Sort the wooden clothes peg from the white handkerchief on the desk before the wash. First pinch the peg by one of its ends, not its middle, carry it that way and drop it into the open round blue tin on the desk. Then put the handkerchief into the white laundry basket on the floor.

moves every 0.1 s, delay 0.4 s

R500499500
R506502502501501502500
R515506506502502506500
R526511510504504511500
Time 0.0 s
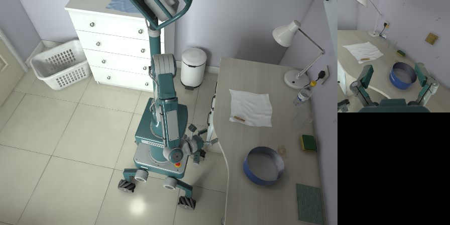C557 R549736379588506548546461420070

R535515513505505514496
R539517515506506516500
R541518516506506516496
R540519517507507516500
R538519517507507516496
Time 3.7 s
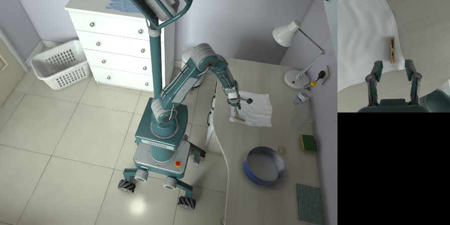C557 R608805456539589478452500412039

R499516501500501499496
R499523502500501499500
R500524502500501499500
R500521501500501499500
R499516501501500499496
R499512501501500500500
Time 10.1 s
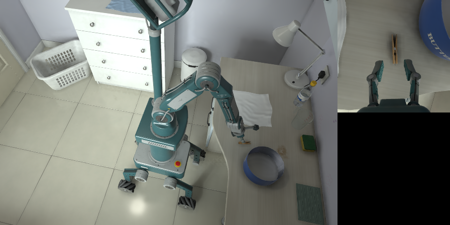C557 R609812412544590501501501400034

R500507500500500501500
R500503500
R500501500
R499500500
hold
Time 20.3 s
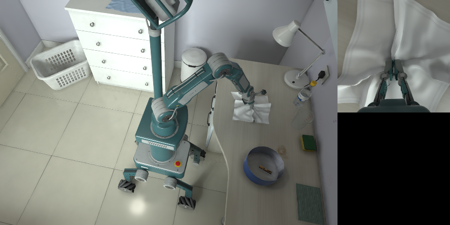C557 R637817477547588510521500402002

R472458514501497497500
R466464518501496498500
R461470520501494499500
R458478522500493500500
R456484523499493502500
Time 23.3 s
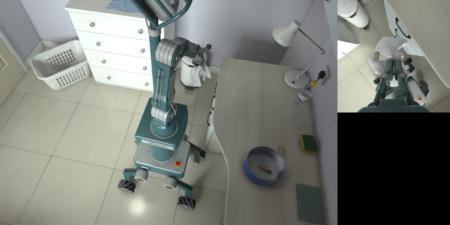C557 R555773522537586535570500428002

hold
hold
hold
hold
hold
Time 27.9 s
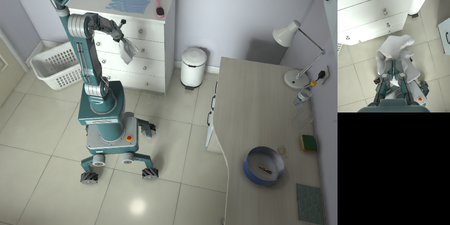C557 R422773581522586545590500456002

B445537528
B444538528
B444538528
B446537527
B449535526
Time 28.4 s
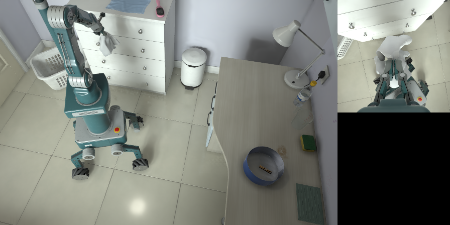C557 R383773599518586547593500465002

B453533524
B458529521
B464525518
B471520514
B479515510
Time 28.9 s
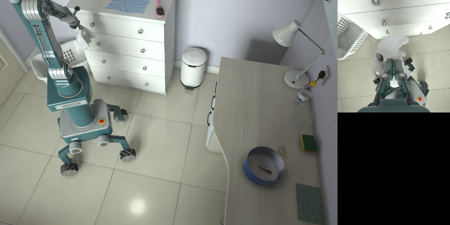C557 R340773614514586549597499474002

B488509507
B495504503
B496505502
B492512505
B486522508
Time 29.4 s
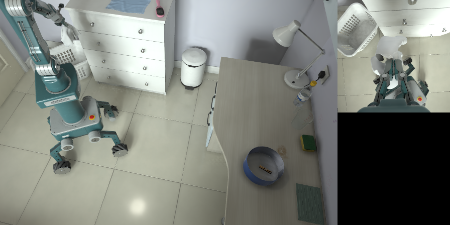C557 R318773620511586549598499479002

B480532511
B474539514
B470544517
B467548519
B464551520
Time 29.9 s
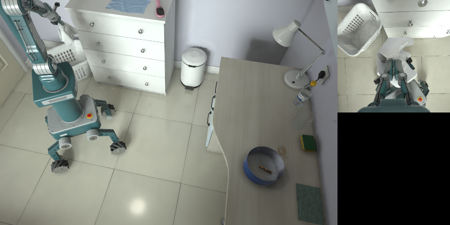C557 R305773627509586550598500482002

B462554521
B461555522
B462555522
B463554522
B465551520
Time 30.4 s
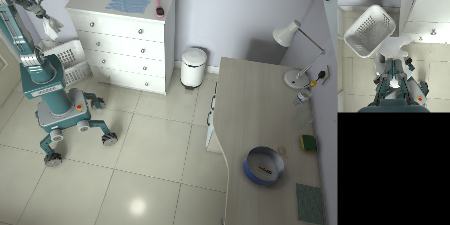C557 R273773644506586550599500488002

B467547518
B471542517
B475536515
B481529511
B486521508
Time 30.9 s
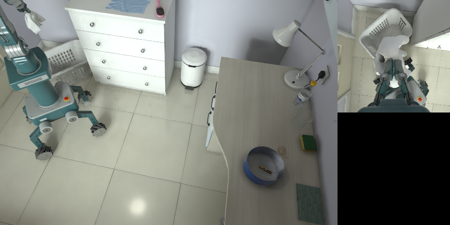C557 R234773662502586550600499496002

B492512505
hold
hold
hold
hold
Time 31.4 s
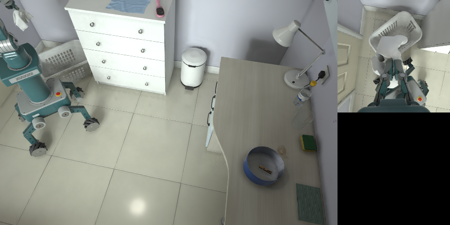C557 R215773668501586550600499500002

hold
hold
hold
hold
hold
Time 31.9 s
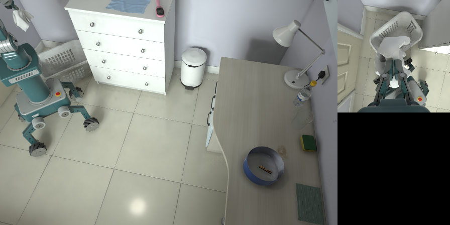C557 R215773668500586551600500500002

hold
hold
hold
hold
hold
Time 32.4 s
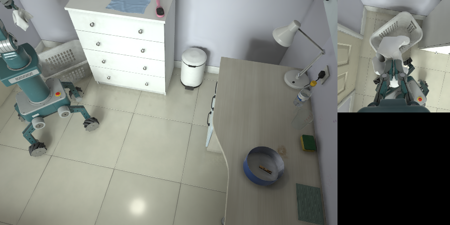C557 R215773668500586550600500500002

R499509504499499501500
R498522510498499501500
R497535516498498501500
R496543520498497502500
R495547522497498503500
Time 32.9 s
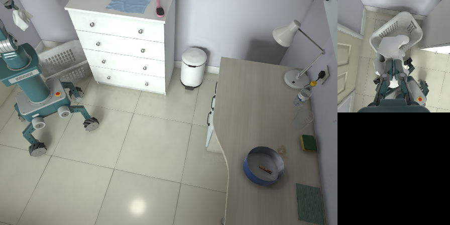C557 R215775669500587550600500500002

R495548522497498503500
R495549522498498503500
R496549521499498503500
R496549520499499503500
R496549519499499503500
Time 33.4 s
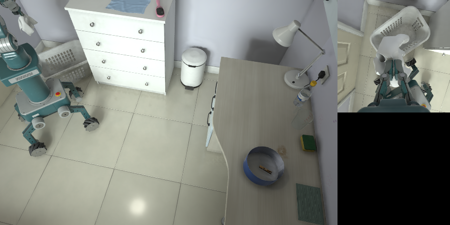C557 R212798680495589545600504504002

R496550517499499503500
R496551516500499503500
R496551516500499503500
R497552515500499503500
R497552513
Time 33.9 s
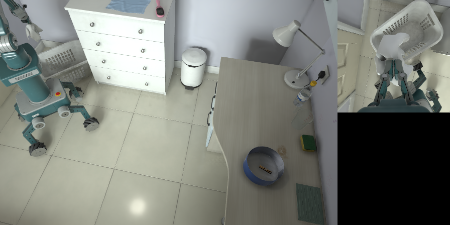C557 R210827691489590541599509506002

R498552512500500501500
R498552511500500501500
R498552509500499501500
R498553508501499501500
R498553507501499501500
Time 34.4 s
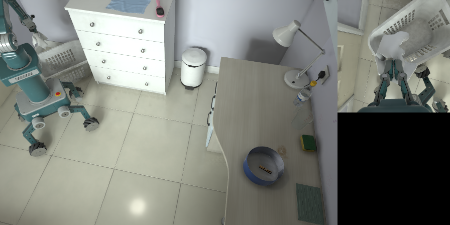C557 R208856699485590540599513507002

R499553506
R499553505501499500500
R500554504501499499500
R500554502501498498500
R500553501501498497500
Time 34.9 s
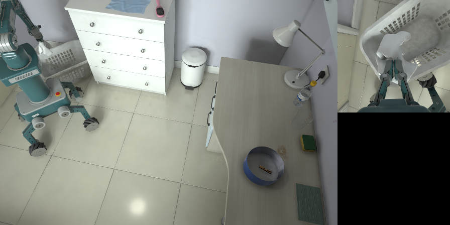C557 R207886703483590540599515508002

R500552501502498497500
R500547501502498497500
R500540501502498497500
R500530501503498497500
R500520501503499498540
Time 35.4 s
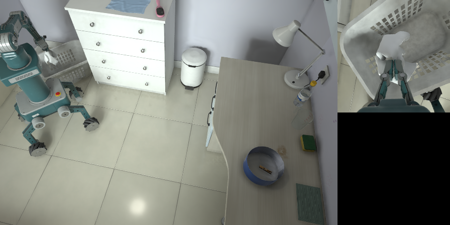C557 R207916705486591540599511512002

R500509501502500499540
R500501500501500500540
R500498500500500500540
R500497499500500500540
R500497499500500500523
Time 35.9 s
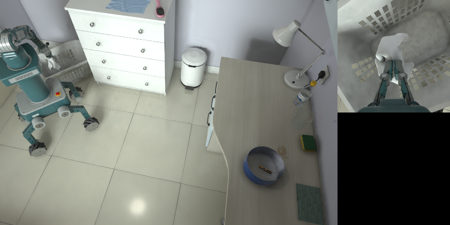C557 R207932705488590542599506514012

hold
hold
hold
hold
hold
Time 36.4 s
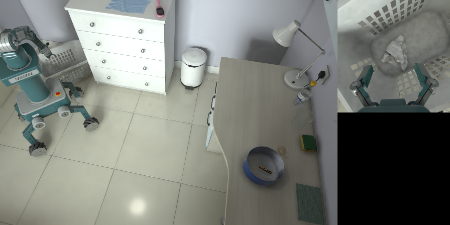C557 R207932705488590542599506514070

R500486497499499500500
R501472495497499501500
R501458493497500502500
R501451490497500503500
R501448491498499503500
R501452491499499503500
R501461492500499503500
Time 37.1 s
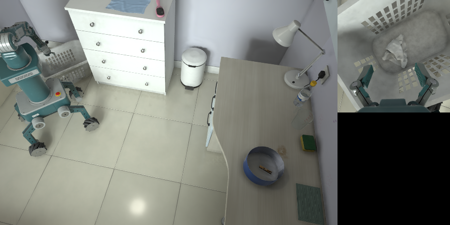C557 R207922704487591540599508515070

R500471494
R500484496
R500493498
hold
hold
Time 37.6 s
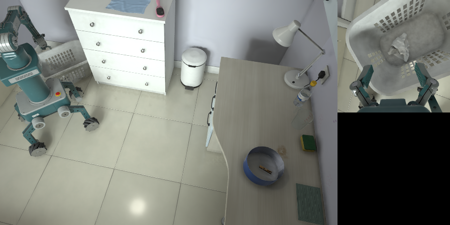C557 R208899700482590538598513516070

hold
hold
hold
hold
hold
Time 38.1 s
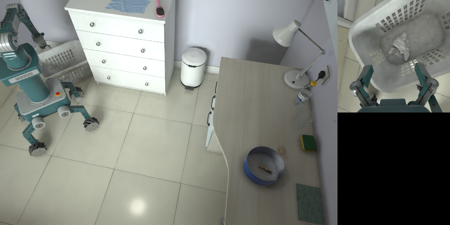C557 R208899700482591538598513516070

hold
hold
hold
hold
hold
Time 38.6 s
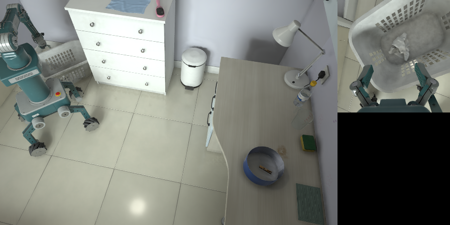C557 R208899700482591538598513516070

done
